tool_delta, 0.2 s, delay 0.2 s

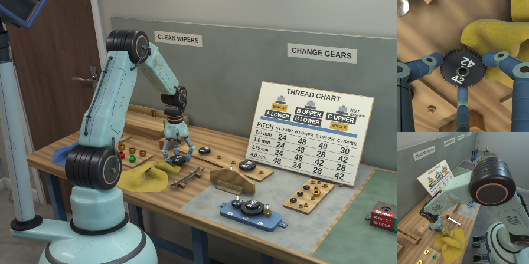R -135 827 1642, -3 100 -1, -94 -2 34, 60, tips 0 -39 147, 33 19 146, -33 18 147. Base. Camera 863, -3 40 91, 100 7 0

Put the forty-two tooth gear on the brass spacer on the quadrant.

R500500485500500500485t500509498i488494497m512493496 B500500500
